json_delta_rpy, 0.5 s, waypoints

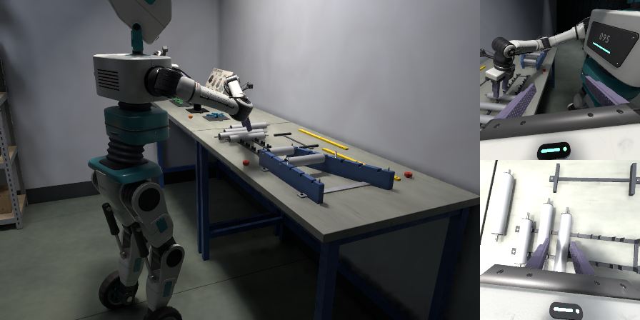R 608 -106 85, 42 1 -91, -36 -92 -18, 52. L 335 121 305, -25 -88 -40, -96 19 18, 128. Base. Camera -734 -1379 523, 68 66 -32, 70 -71 1

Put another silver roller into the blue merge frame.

{"right": {"position": {"x": 0.4, "y": 0.0, "z": -58.2}, "rotation": {"roll": 0.0, "pitch": 0.0, "yaw": 0.5}}, "left": {"position": {"x": 0.1, "y": 0.0, "z": 0.0}}}
